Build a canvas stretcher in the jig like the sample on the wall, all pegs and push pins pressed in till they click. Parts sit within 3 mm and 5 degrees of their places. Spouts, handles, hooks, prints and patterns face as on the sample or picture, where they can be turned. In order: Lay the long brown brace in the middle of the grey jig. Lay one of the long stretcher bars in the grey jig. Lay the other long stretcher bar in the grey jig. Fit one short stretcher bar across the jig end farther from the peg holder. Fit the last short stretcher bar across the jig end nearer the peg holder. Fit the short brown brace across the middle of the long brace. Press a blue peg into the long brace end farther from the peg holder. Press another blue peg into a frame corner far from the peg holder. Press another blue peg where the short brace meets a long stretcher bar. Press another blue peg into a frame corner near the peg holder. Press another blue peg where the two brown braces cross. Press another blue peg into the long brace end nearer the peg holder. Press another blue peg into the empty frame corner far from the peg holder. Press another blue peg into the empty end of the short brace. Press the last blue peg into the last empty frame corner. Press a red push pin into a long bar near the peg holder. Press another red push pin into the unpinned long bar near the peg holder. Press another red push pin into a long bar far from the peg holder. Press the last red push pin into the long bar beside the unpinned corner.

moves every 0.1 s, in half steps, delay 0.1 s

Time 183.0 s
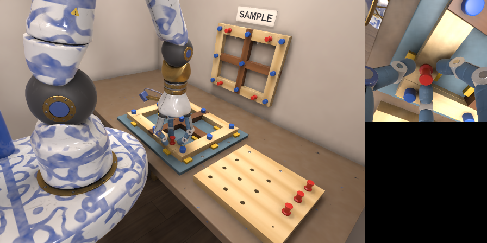C531 R500594384500600500575500566032t500476646i520512646m479512646e470464351

R502494498
R507470494
R518446486
R542454465
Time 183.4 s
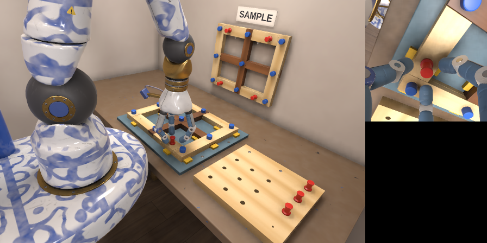C531 R501590383500600500575500566035t500474646i522513646m478513646e467463350

R566478445
R580496434
R582500432
R584500430
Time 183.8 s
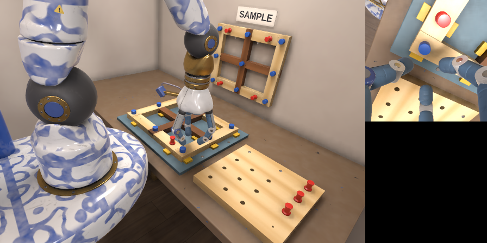C531 R515586371500600500575500566036t500474646i523513646m477513646e465462346

R584500430e550512477
R584502432
R584502432
R584502432500500498500
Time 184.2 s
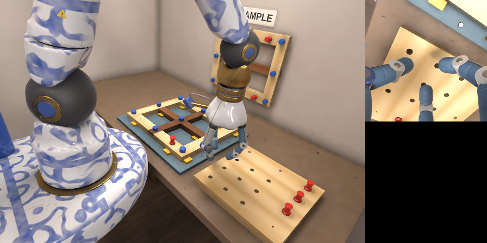C531 R532586357499600500575500566036t500474646i523513646m477513646e476465342

R584500430
R584500430
R584502432
R582504434
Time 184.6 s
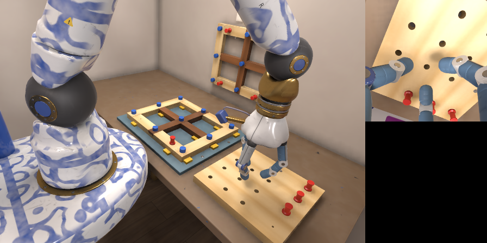C531 R549586342499600500575500566036t500474646i523513646m477513646e487469337

R580508434
R563518448
R542524465
R521518483
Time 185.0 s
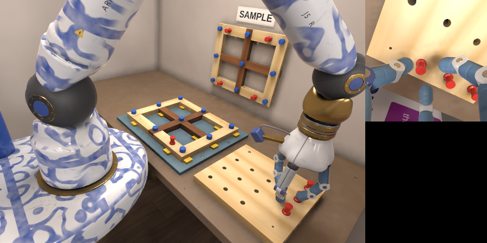C531 R564588330499600500575500566036t500474646i523513646m477513646e498476331

hold
hold
hold
hold
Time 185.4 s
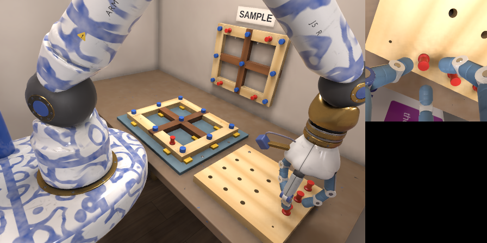C531 R565590329500600500575500566036t500474646i523513646m477513646e500478330

R498514498t500502500i499500500m502499500
R495528497t500505500i497499500m503498500
R497534496m503498500
R498530498t500505500i497498500m503498500
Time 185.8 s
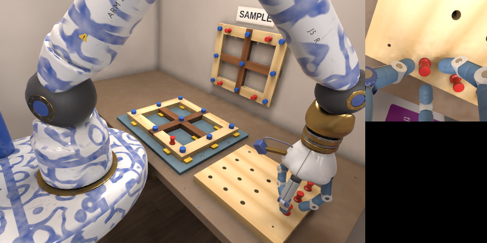C531 R565593329500600500575500566031t500477646i521512646m479512646e502479330

R500518500t500505500i497498500m504498500
Rt500505500
R500500500t500505500i497498500m504498500
Rt500505500i497498500m504498500
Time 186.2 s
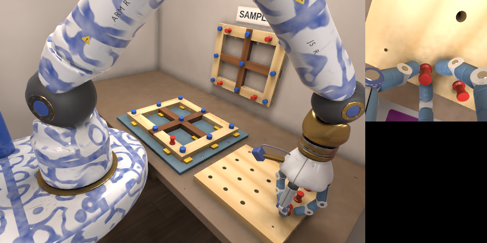C531 R565597328500600500575500566021t500483646i518510646m483510646e504481330

Rt500505500
Rt500505500i497498500m504498500
Rt500505500i497498500m504498500
Rt500499500i497498501m504498500
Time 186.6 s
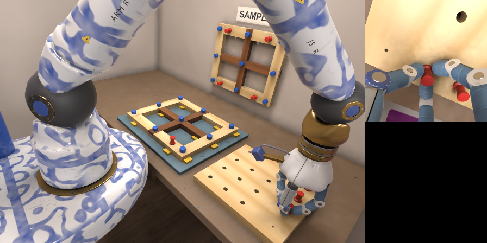C531 R565597328500600500575500566012t500489647i515508646m487508647e503480330

Ri497498501m499500500
Ri496498500
Ri495497500
Ri497498500
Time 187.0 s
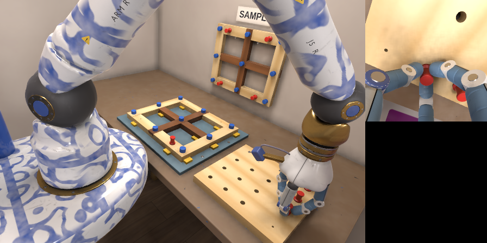C531 R565597329500600500575500566011t500487647i511506647m487507647e503480330

Rt500505498i494497497m507496497
Rt500508496i492495494m510494495
Rt500509495i490494493m511494494
R500492500t500510495i489494492m512493493
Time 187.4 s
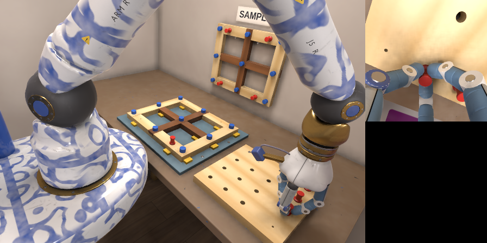C531 R565597329500600500575500566007t500489646i509505646m488507646e503480330

R500480500t500510495i488493493m513493493
R500466500
R499456504
R493450526
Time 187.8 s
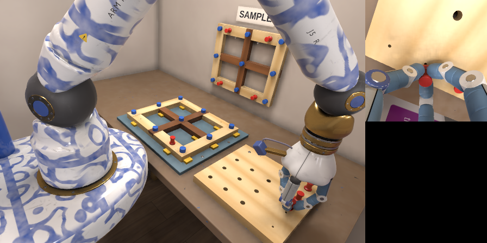C531 R565592329500600500575500566007t500489646i509505646m488507646e502479330

R486450552
R478466582
R476488599
R473498608m513492493
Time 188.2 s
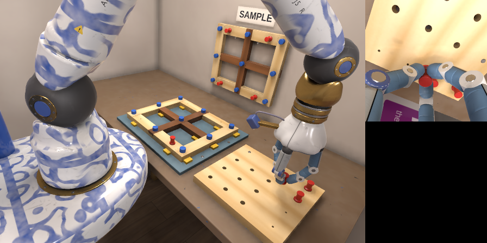C531 R562584341501600500575500566007t500489646i509505646m488507646e496474335

R472500610i489493493
R471500608
R473500608
R471500608
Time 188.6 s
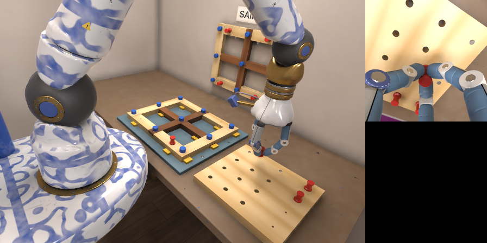C531 R556584364500600500575500566007t500489646i509505646m489507646e493473344

R472500610
R472500610
R474500610e508510537
R473500608
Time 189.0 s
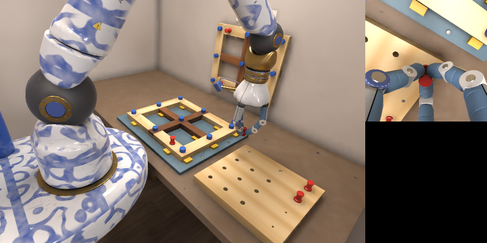C531 R550584387500600500575500566007t500489646i509505646m489507646e493473352

R473500608t500511495i488493493m513491492
R471502608t500510495i489494493m512492492
R472506604
R480518580
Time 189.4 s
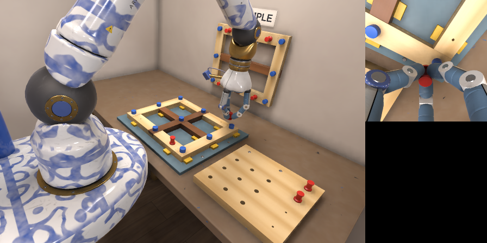C531 R544584409500600500575500566007t500489646i509505646m489507646e494476362

R487530554
R493522526t500511495i488493493m514492492
R497508507t500510495i489493493m513492493
hold
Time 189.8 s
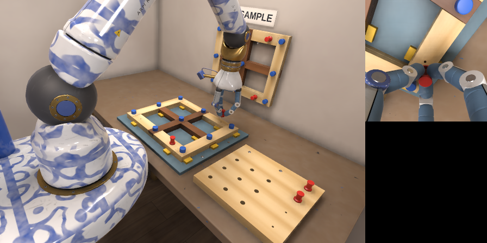C531 R541588419500600500575500566007t500489646i509505646m489507646e496480369

hold
R500508500
R500516498
R502520498
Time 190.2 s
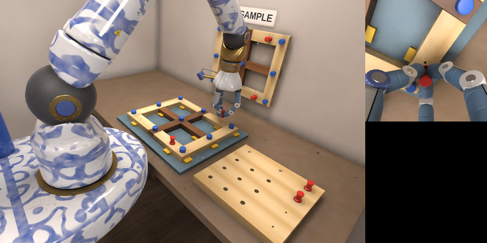C531 R541590419500600500575500566007t500489646i509505646m489507646e497480369

R502516498
R500514500
R500514500
R500510500
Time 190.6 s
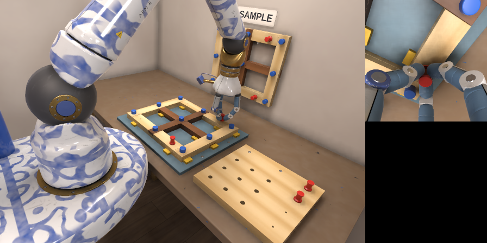C531 R542593419500600500575500566007t500489646i509505646m489507646e498482370

Rt500511494i488492493m515490491
Rt500513493i486492491m516489489
Rt500514492i484491490m518489488
hold
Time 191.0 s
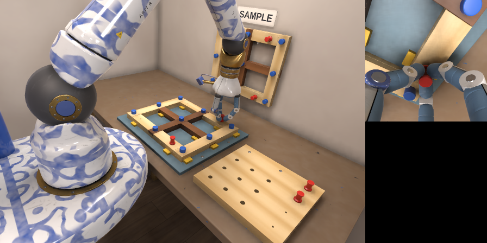C531 R542593419500600500575500566006t500489646i509505646m489506646e498482370

R500510500
R500518500
R500522500
R500524500
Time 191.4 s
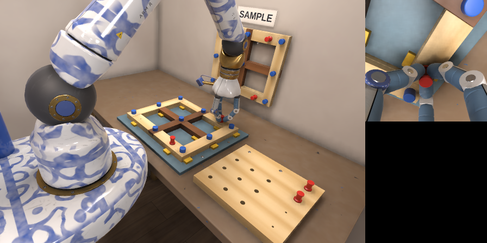C531 R542595419500600500575500566006t500490646i509505646m489507645e499482370

Ri483491489
R500518500
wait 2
R500512500t500507497i491495495m509495495
R500506500t500500501i499500500m501500500
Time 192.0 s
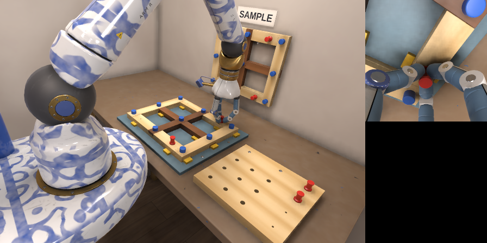C531 R541595419501600500575499566006t500490645i508505645m489507645e499483371

R502500500t500499500i501500500m499500500
R502498500t500498500i501500500m499500500
R502496500t500498499i502501500m499501500
R500494500t500498499m498501500
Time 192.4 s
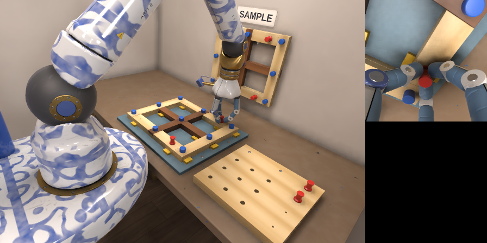C531 R542595419500600500575500566010t500487646i510506646m487508646e499483371

Rt500491500i509506500m492504500
Rt500489501i511507501m491505501
Rt500491501
hold
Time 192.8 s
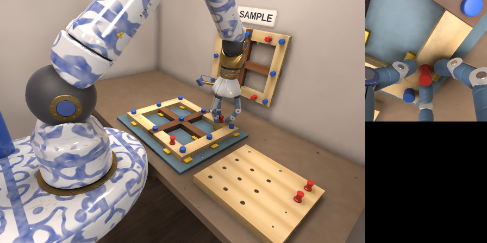C531 R542594419500600500575500566029t500477646i519511646m480512646e498482370

R502494498
R504468489t500499500
R509446476
R524454446
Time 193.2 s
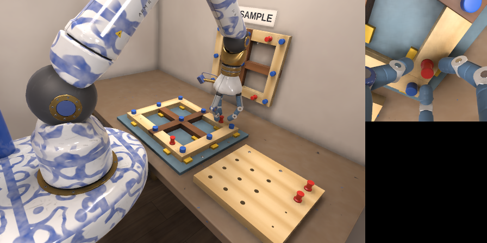C531 R542590418500600500575500566035t500474647i522513647m478513646e498481369

R536480417
R543496401
R542500397
R542500397
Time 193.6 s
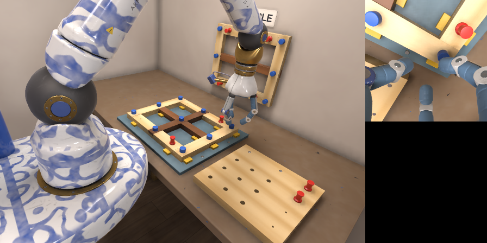C531 R550586400500600501575499566035t500474647i522513647m478513646e496477361

R542500397
R544500399
R544500399
R544500399e517506454
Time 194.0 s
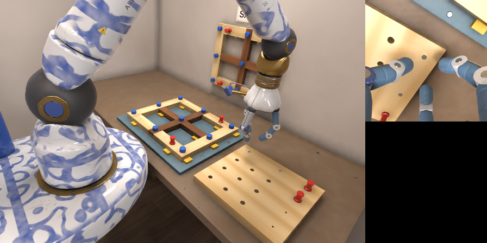C531 R559586379500600501575500566035t500474647i522513647m478513646e498476351

R544500397e517510452
R542500397
R543500401
R543502399
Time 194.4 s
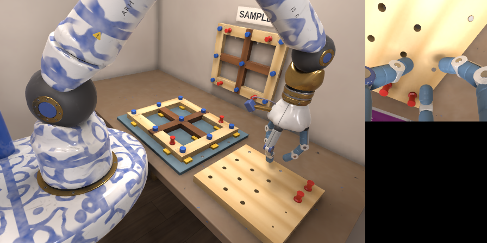C531 R568586358500600500575500566035t500474647i522513647m478513646e501478342

R543506401
R535516421
R522524447
R511520473
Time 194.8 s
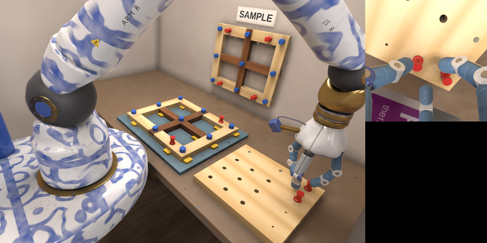C531 R575588340500600500575500566035t500474647i522513647m478513646e506482334

hold
hold
hold
hold
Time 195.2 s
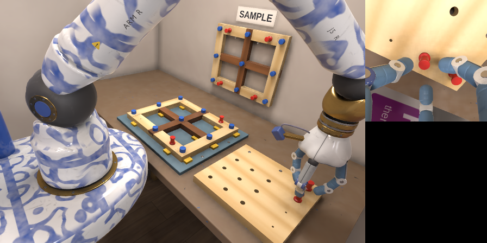C531 R576590338500600500575500566035t500474647i522513647m478513646e508484333

R496512499t500503500i497498500m502499500
R492526500t500505500i495497500m504498500
R494534499t500505500
R498532498t500505500i495497500m504498500
R500520500t500505500i495497500m504498500
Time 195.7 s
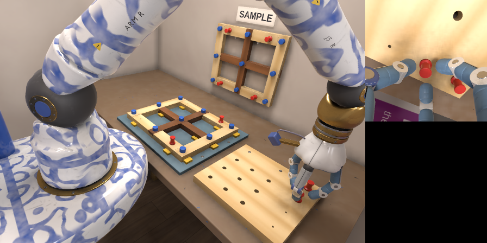C531 R575594337500600500575500566027t500478647i518511647m481511646e509485333

Rt500505500i495497500m504497500
Rt500505500i495497500m504497500
Rt500505500i495497500m504497500
Rt500505500i495497499m504498500
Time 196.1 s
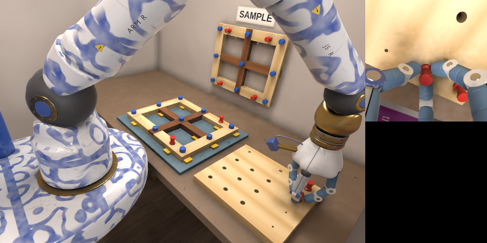C531 R575597337500600500575500566015t500485647i513507647m485508647e510486333

Rt500505500i494497499m505498500
Rt500501499i498499499m502499499
Rt500506497i491495495m509495495
Rt500512493i484490489m515491490
